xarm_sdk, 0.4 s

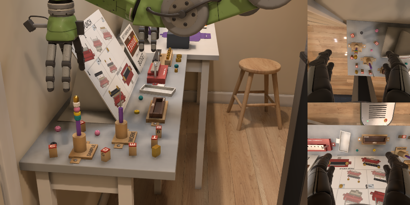R 378 -261 212, 0 0 -100, 0 100 0, 126, tips 18 -74 147, 18 74 147, -18 74 147, -18 -74 147. L 553 77 212, 0 0 -100, 0 -100 0, 126, tips 18 74 147, 18 -74 147, -18 -74 147, -18 74 147. Base. Camera 275 968 542, 7 -91 -40, -100 -7 0
right.set_servo_cartesian([378.3, -261.1, 211.5, 180.0, -0.1, -180.0])
right.set_gripper_position(850)
right.move_thumb(18.4, -73.8, 146.7)
right.move_index(18.4, 73.6, 146.7)
right.move_middle(-18.4, 73.6, 146.7)
right.move_ring(-18.4, -73.6, 146.7)
left.set_servo_cartesian([553.0, 77.3, 211.8, 180.0, 0.0, 0.0])
left.set_gripper_position(850)
left.move_thumb(18.4, 74.0, 146.6)
left.move_index(18.4, -74.1, 146.5)
left.move_middle(-18.4, -74.1, 146.5)
left.move_ring(-18.4, 74.1, 146.5)
base.move(0.0, 0.0, 0.0)

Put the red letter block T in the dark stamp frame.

right.set_servo_cartesian([377.0, -253.2, 208.1, 180.0, -0.1, -180.0])
right.move_thumb(18.4, -69.8, 146.7)
right.move_index(18.4, 69.6, 146.7)
right.move_middle(-18.4, 69.6, 146.7)
right.move_ring(-18.4, -69.6, 146.7)
left.set_servo_cartesian([551.1, 85.9, 210.9, 180.0, 0.0, 0.0])
base.move(0.1, -0.1, 0.0)
